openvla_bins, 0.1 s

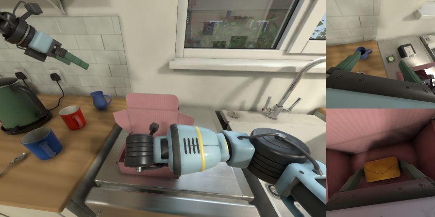R -50 190 476, 4 42 91, 100 5 -7, 107. L -325 -168 429, 37 22 90, 86 30 -42, 110. Base. Camera 449, 0 -82 -57

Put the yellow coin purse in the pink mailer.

128 128 128 128 128 128 249 128 128 128 128 128 128 255 128 128 128
